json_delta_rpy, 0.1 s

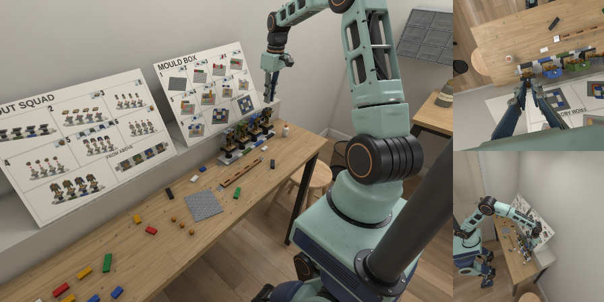R 539 -233 189, 0 1 -100, -10 99 1, 14. Base. Camera -67 512 635, 60 -51 -61, -64 -77 1

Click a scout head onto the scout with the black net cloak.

{"arm": {"position": {"x": 1.0, "y": -0.8, "z": -1.0}, "grip": 0.05}}
